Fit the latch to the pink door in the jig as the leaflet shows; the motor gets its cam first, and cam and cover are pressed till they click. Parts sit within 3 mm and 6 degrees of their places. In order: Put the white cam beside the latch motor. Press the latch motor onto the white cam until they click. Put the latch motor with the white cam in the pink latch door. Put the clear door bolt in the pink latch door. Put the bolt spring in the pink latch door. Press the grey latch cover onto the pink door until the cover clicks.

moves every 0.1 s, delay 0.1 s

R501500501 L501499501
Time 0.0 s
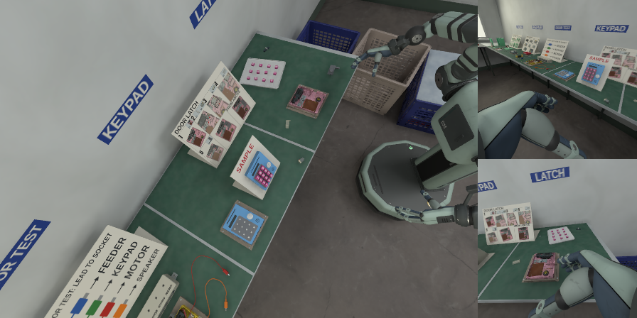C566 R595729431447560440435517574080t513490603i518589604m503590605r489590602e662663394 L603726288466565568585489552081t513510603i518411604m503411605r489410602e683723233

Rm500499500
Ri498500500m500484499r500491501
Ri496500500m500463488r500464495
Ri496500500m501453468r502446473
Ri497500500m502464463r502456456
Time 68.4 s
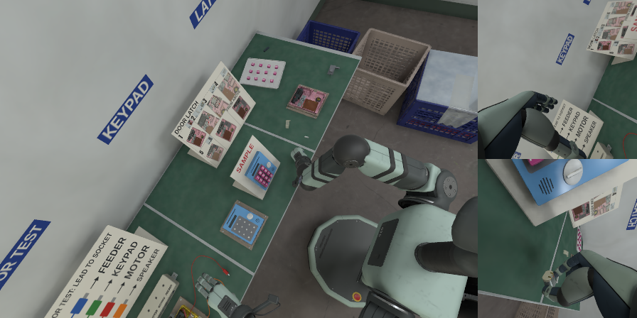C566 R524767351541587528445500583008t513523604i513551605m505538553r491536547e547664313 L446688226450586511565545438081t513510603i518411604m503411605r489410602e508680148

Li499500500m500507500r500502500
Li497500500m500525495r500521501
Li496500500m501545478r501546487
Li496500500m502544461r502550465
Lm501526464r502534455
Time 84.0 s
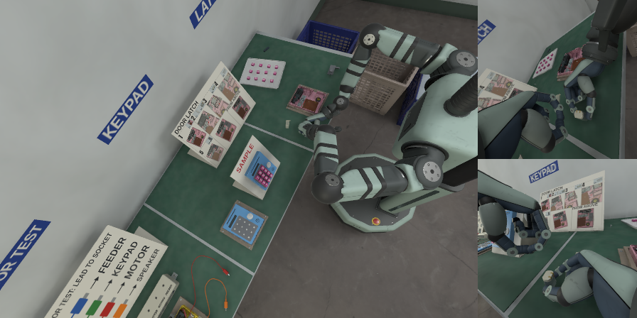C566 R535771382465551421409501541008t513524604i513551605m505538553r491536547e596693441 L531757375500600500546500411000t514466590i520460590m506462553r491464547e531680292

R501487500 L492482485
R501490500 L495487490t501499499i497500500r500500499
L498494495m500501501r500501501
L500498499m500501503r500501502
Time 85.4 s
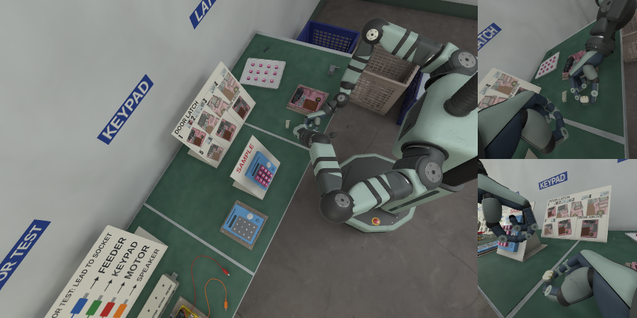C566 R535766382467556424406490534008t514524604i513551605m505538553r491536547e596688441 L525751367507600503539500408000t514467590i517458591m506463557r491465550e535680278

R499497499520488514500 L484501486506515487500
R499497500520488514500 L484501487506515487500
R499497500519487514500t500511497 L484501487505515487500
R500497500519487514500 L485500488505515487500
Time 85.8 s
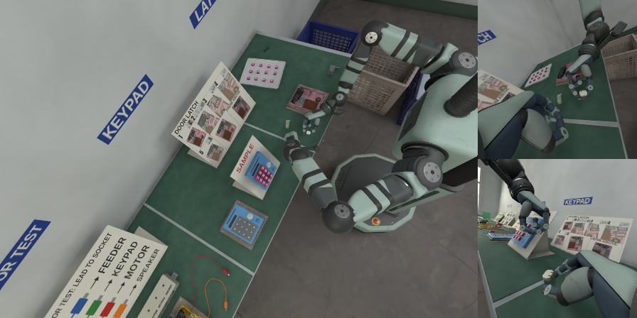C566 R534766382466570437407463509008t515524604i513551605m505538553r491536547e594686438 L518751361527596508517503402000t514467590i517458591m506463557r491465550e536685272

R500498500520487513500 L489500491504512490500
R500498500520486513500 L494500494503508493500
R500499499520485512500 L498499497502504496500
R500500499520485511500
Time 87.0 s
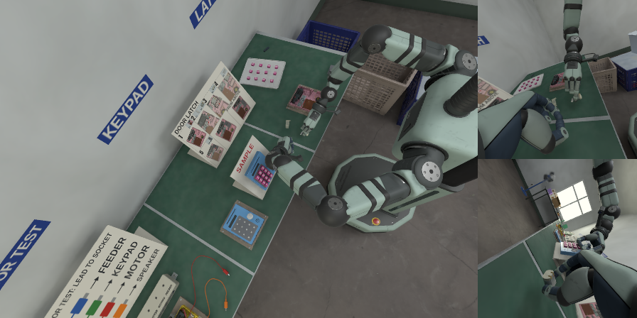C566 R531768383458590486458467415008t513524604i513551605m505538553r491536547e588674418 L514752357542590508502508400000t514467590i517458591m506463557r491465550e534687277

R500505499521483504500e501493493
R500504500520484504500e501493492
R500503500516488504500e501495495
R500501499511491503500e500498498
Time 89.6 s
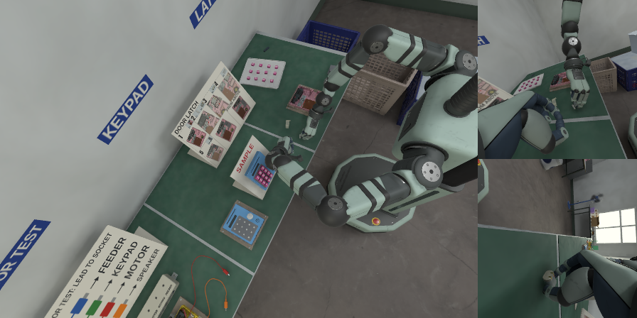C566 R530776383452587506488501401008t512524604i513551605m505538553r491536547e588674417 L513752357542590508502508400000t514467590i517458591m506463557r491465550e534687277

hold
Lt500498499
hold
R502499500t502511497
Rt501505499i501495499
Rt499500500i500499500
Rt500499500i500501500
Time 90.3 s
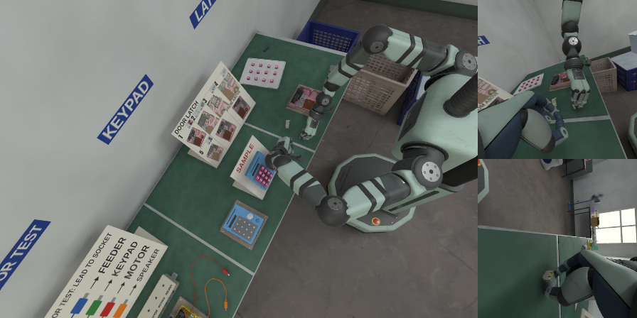C566 R530776383452587506488501401008t513524604i513552605m505538553r491536547e588674417 L513752357542590508502508400000t514467590i516458591m506463557r491465550e534687277

Rt500499500
Ri500501500
Rt500499500i500501500 Li501501499
Rt500495500i500505500
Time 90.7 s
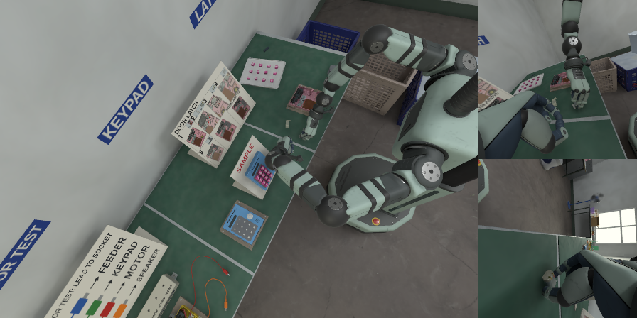C566 R530776383452587506488501401011t512522604i513553606m505538553r491536547e588674417 L513752357542590508502508400000t514467590i516458591m506463557r491465550e534687277

Rt500493500i500509500m500501503r500499504 Lt501499499
Rm500499506r500498505
Rt500498500i500504500m500500505r500498506
Rm500500505r500499504
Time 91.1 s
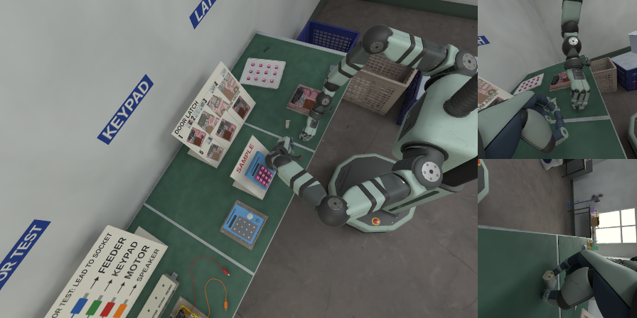C566 R530776383452587506488501401020t512516604i513561606m505538556r491535550e588674417 L513752357542590508502508400000t514467590i517458591m506463557r491465550e534687277

Rm500499504r500500503 Lt500498499
R501496500r500500502
R501491500m500499502
R501485500r500500501 Li500502499
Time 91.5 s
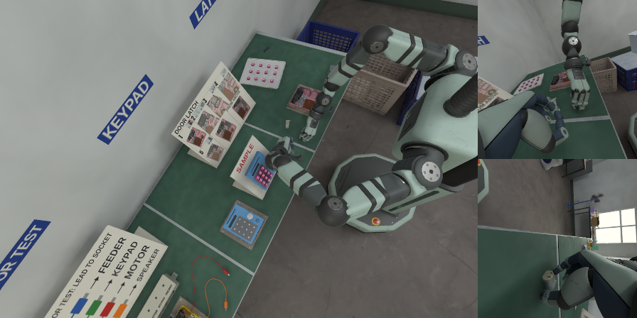C566 R530775383452587506488501401020t512516604i513562606m505537561r491534554e588673417 L513752357542590508502508400000t514467590i517458591m506463557r491465550e534687277

R501481501
R502484501
R502492500
hold
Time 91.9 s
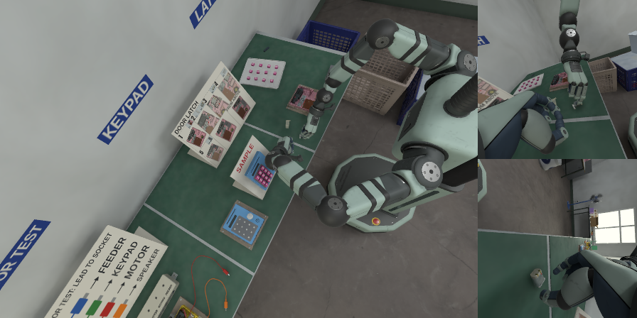C566 R530769383452587506488501401020t512516604i513562606m505536562r491534555e591668416 L514752357542590508502508400000t514467590i517458591m506463557r491465550e534687277

hold
hold
hold
R501499501
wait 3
Lt501499501i500501501
Lt501506508i498492509m500501501r500501501
Lt500521514i497475515m500501503r500501502
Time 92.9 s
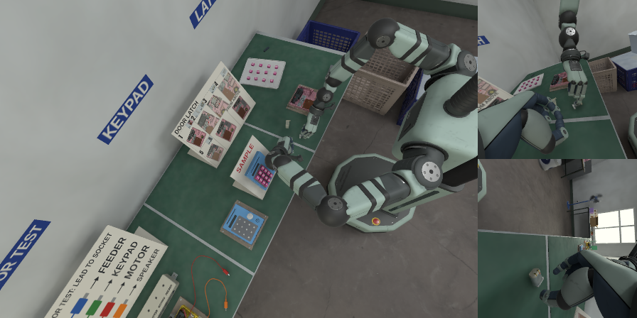C566 R530768383452587506488501401020t512516604i513562606m505536562r491534555e591668416 L513752357542590508502508400000t514467590i517458591m506463557r491465550e534687277

Lt499536513i496462512m499500504r500501503
Lt497536506i497465504m499500505r500501504
Lt499523500
Lt499511497i499489497r500500502
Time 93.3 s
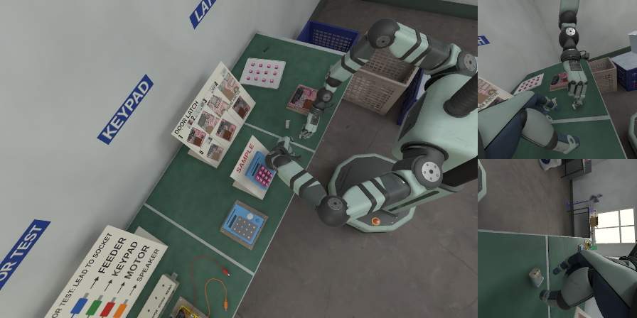C566 R530768383452587506488501401020t512516604i513562606m505536562r491534555e591668416 L513752357542590508502508400044t513499606i514422607m505463561r492466554e534687277

hold
Lt500503499
hold
hold
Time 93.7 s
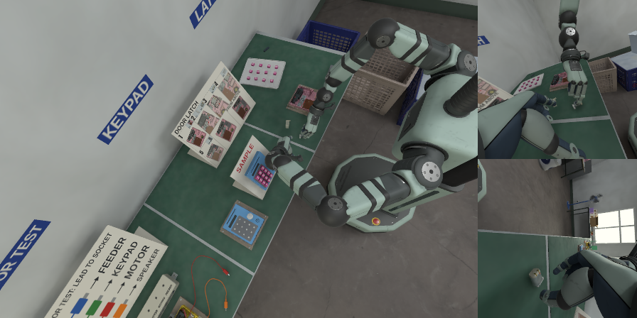C566 R530768383452587506488501401020t512516604i513562606m505536562r491534555e591668416 L513752357542590508502508400061t513511603i513411604m505464563r492466555e534687277

hold
R504487504499502500500 L507505509t500491501i500503501
R508474511498505501500 L513512520t500488502i500507502
R515472526495512502500 L519516530t500486501i500510501
R522476540492519502500 L523516536t500488500i500511500
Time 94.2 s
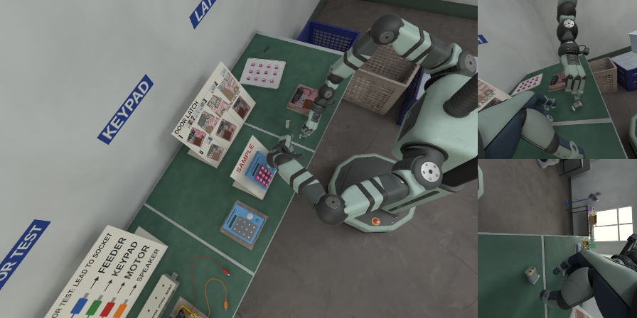C566 R531763385452587507484499401020t512516604i513562606m505536562r491534555e594663418 L516754361542590508502508400053t513504604i513414605m505464563r492466556e533688279

R526479547490523503500 L524515539t500489500i500510500
R527481548490524503500 L522514536t500489500i500510500
R527483548490523503500 L514516521t500494500i500511500
R526483548491523503500 L505518507t500496500i500511500
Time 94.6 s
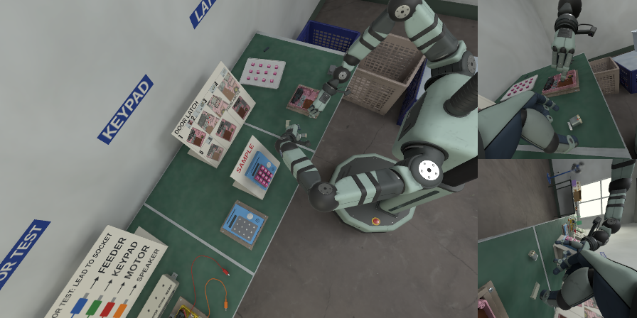C566 R541753404451587511454485412020t512516604i513562606m505536562r491534555e607655431 L525761377542590507502507400032t513490605i513427605m505464563r492466556e529692289

R520483549492523503500 L501512500i500505500
R514482551492522503500 Lt500498500i500504500
R512482552493521503500 Lt500501500i500501500
R512482553494521503500 Lt500497499i500505499m500500499r500500499
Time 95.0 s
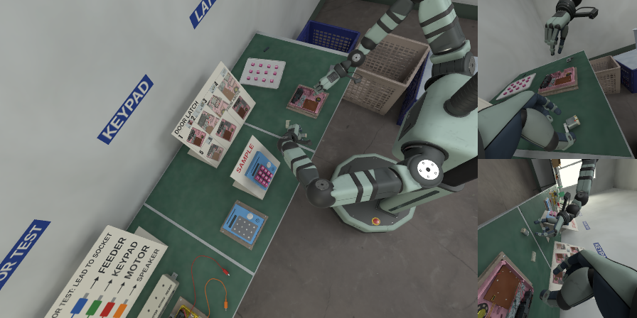C566 R549746426452586516428472436020t512516604i513562606m505536562r491534555e624652443 L526767379542590508502508400024t513486605i513436605m505464563r492466556e529694291

R514482552494521503500 Lt500499500i500501500r501500500
R516481551495521503500 Lt500498500i500501500r501500500
R519479549495521503500 Lt500494500i500505500m500500499r500500499
R521478548496521503500 Lt500499500i500501500m500500501r499500500
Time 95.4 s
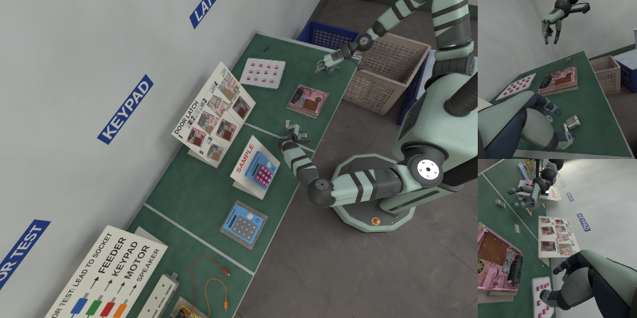C566 R555738450455586523414464464020t512516604i513562606m505536562r491534555e638649447 L526767379542590508502508400021t513485604i513438605m505464562r492466555e529694291

R524478546496521503500 Li500499500
R527478543496522504500 Lr500500501
R533477536496523504500
R537477526496523503500e515480475
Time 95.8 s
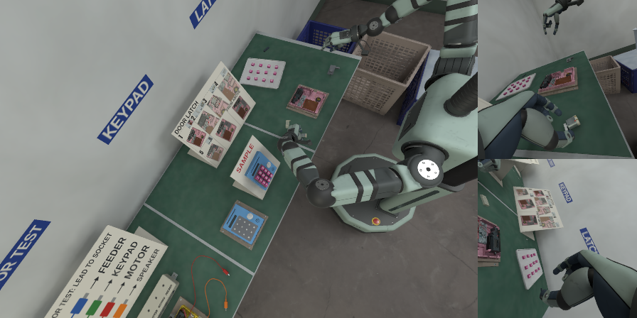C566 R565729471459586531409458496020t512516604i513562606m505536562r491534555e650645445 L526766379542590508502508400019t513483604i513439605m505464562r491466555e529694291

R534481514497518503500e502478470
R525486505498513502500e495483474
R513493501499507501500e494491485
R505498500
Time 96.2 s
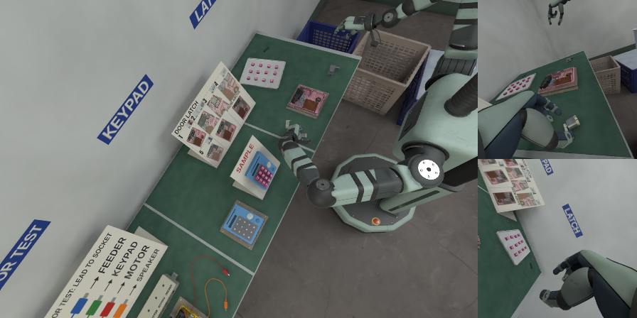C566 R579721479465586537414455523020t512516604i513562606m505536562r491534555e655637434 L526766379542591508502508400020t513483604i513438605m505464563r492466556e529694291

hold
R501500500
hold
hold
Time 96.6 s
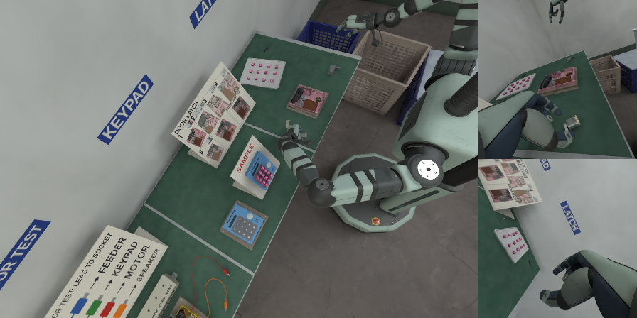C566 R580720479465586538414455525020t512516604i513562606m505536562r491534555e654636433 L526767379542591508502508400020t513483604i513438605m505464563r492466556e529694291

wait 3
R500499499
hold
hold
R501500499
hold
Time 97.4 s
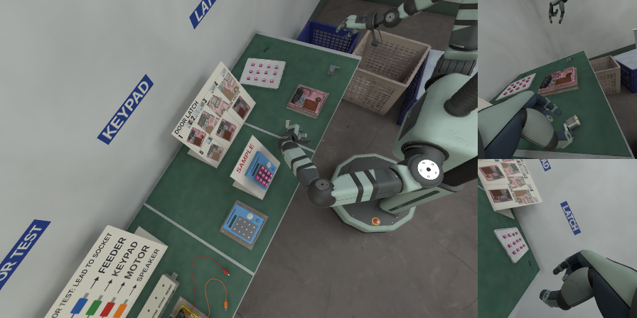C566 R579720479465586538414455525020t512516604i513562606m505536562r491534555e654636433 L526766379542591508502508400020t513483604i513438605m505464563r492466556e529694291

hold
L501501501
R501499499 L502503503
L502504503500501500500
L502504503
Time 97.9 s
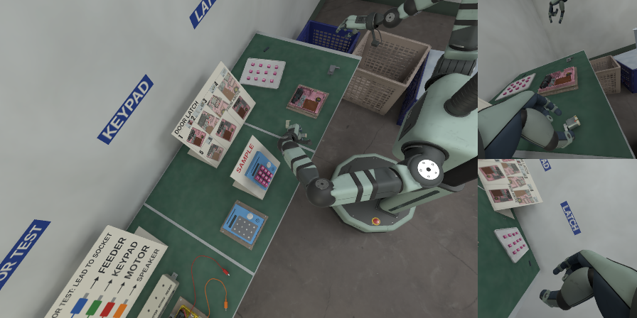C566 R579720479465586538414455525020t512516604i513562606m505536562r491534555e654636433 L526767380542591508502508400020t513483604i513438605m505464563r492466556e528695292

L503504503
L502504502
L502504502
L502504502500501500500
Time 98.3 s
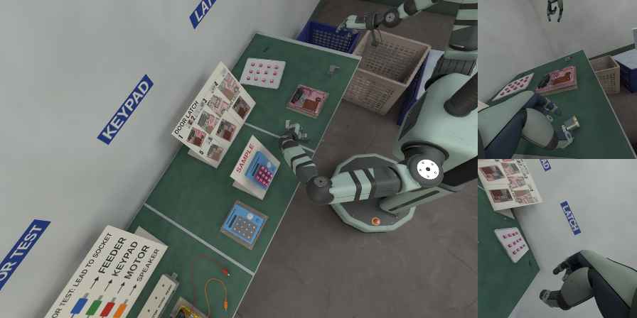C566 R579720479465586538414455525020t512516604i513562606m505536562r491534555e654636433 L527769381542590507501507400020t513483604i513438605m505464563r492466556e528696294

L502504502
L502505501
L501505501e499508502
L501505500
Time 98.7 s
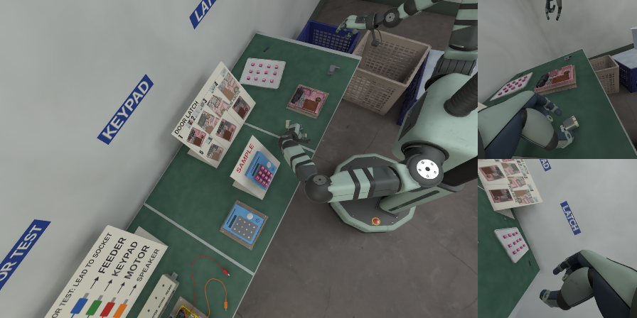C566 R579720479465586538414455525020t512516604i513562606m505536562r491534555e654636433 L527771382542590507500507400020t513483604i513438605m505464563r492466556e528697296

L500504499
L500504499
L501503500
L501502500
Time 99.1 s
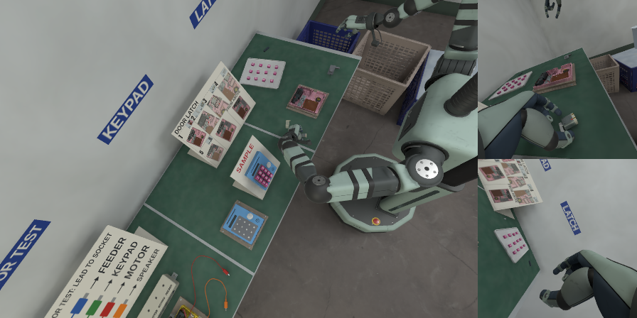C566 R579720479465586538414455525020t512516604i513562606m505536562r491534555e654636433 L527774382542590507500507400020t513483604i513438605m505464563r492466556e528699296

L501502499
L501503499
L501503499
L500502500
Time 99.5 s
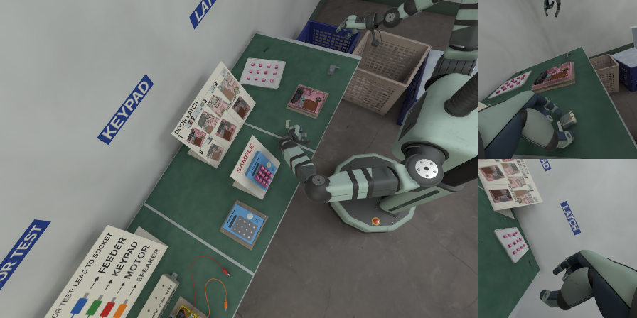C566 R579720479465586538414455525020t512516604i513562606m505536562r491534555e654636433 L527775382542590507500507400020t513483604i513438605m505464563r492466556e528700296

L500503500
L501499499
hold
Lt499500500
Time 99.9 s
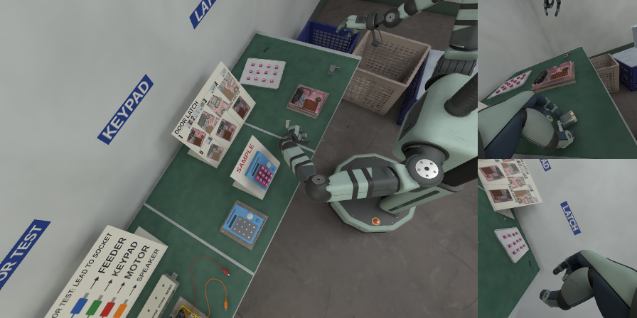C566 R580720479465586538414455525020t512516604i513562606m505536562r491534555e654636433 L527775382542591507500507400020t513484604i513438605m505464563r492466556e528700297

hold
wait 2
L501499500
L501499501501500499500t500498500i500501500
Lt500495500i500504500
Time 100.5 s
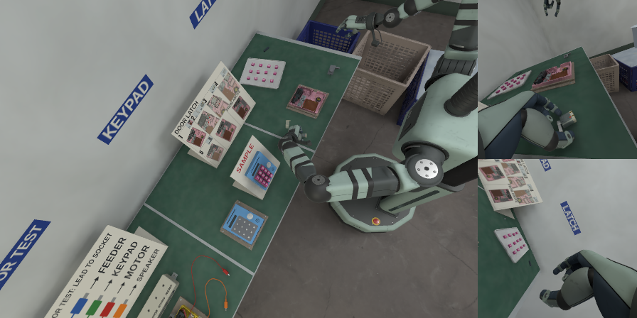C566 R579720479465586538414455525020t512516604i513562606m505536562r491534555e654636433 L527775382542590507500507400020t513484604i513438605m505464563r492466556e528700296

L501499500500500500500
Lt500496500i500504500
Lt500496500i500504500
Lt500496500i500504500
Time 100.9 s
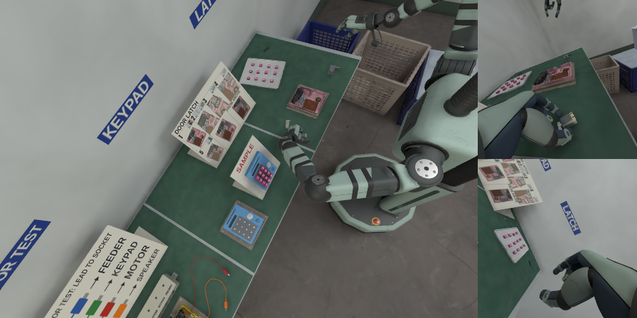C566 R579720479465586538414455525020t512516604i513562606m505536562r491534555e654636433 L528775383543590507500508400014t513479604i513442605m505464563r492466556e528700297

Lt500496500i500504500
Lt500496500i500504500
Lt500496500i500504500
Lt500498499i500503499m500500499
L500500499t500494498i500507498m500500498r500500498
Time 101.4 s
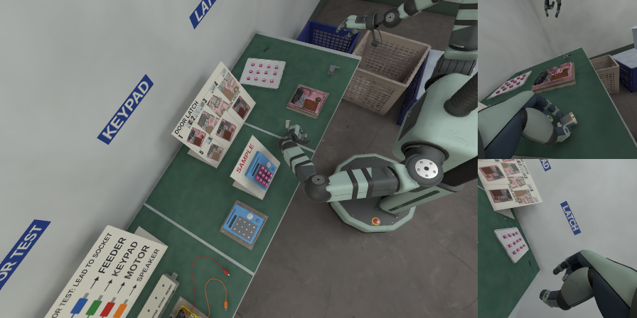C566 R579720479465586538414455525020t512516604i513562606m505536562r491534555e654636433 L528775383543590507500508400008t513475605i513446606m505464563r492466556e528700297

Lt501489496i502511496m500500497
Lr500500497
Lt501489497m500500497
L501499499i501510497r500500498
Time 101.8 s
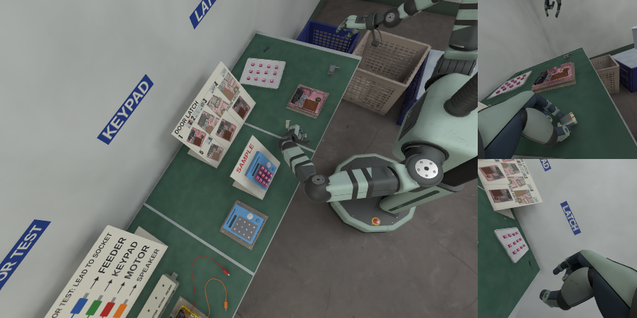C566 R579720479465586538414455525020t512516604i513562606m505536562r491534555e654636433 L527775383543590507500508400006t513474604i514447605m505464560r492466554e528700297

L501494499m500500497r500500498
L501489499r500500498
L501484500
L501482500m500500497r500500498
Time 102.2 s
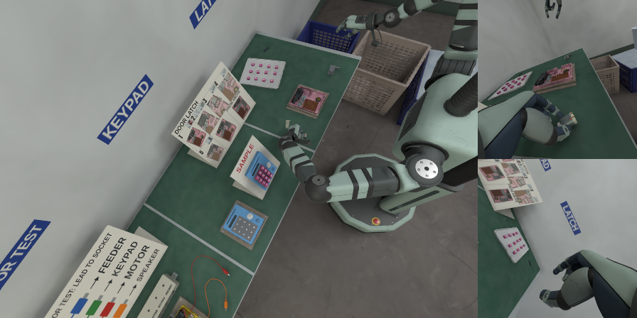C566 R579720479465586538414455525020t512516604i513562606m505536562r491534555e654636433 L527773383543590507500508400006t513474604i513447605m505464557r492466551e528699296

L501484499
L501489499
L501494499m500499498r500499498
hold
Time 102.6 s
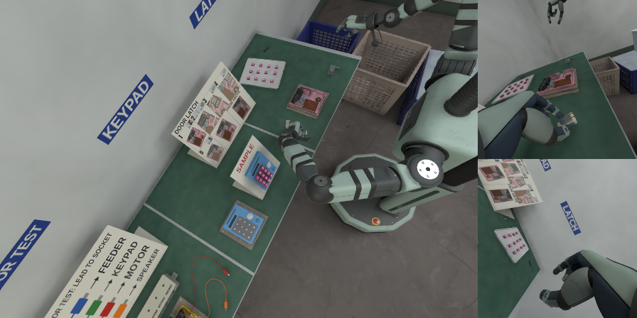C566 R580720479465586538414455525020t512516604i513562606m505536562r491534555e654636433 L528767383543590507500508400006t513474604i513447605m505464554r492466549e528695295

hold
hold
Lr500499499
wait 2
L503496508502495503500
L505492518504489507500
